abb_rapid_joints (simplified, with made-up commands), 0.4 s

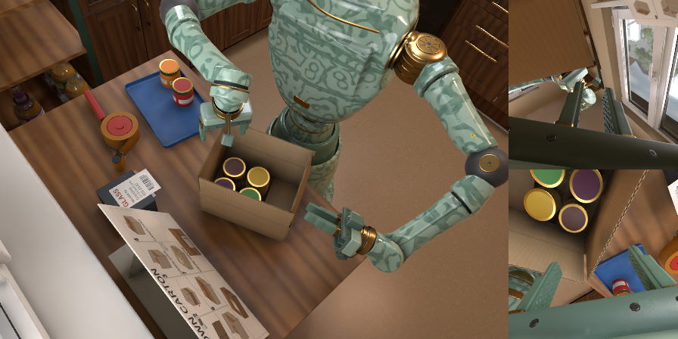R joints 106 12 -85 80 147 -134 -112, 497 -47 241, -8 -13 -99, 79 -61 2, 88. L joints 95 61 -123 84 13 81 -7, 528 241 217, 25 -95 20, 84 32 44, 25. Torso joints 293. Base. Camera 966 305 1054, -46 -24 -86, -59 80 9
T_ROB_R: MoveAbsJ [105.7,11.7,-85.3,80.5,147.0,-134.2,-112.5], v10, fine, tool0;
T_ROB_R: g_MoveTo 87.9;
T_ROB_L: MoveAbsJ [95.3,60.8,-122.7,83.9,12.6,81.2,-6.6], v10, fine, tool0;
T_ROB_L: g_MoveTo 25.4;
Set_torso [292.5];
Set_base [0.0,0.0,0.0];

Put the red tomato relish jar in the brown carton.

T_ROB_R: MoveAbsJ [103.2,32.0,-81.6,98.1,138.3,-124.7,-102.4], v300, fine, tool0;
T_ROB_L: MoveAbsJ [109.7,73.7,-123.6,97.1,-5.5,60.4,-7.7], v150, fine, tool0;
Set_base [0.0,-0.1,0.0];
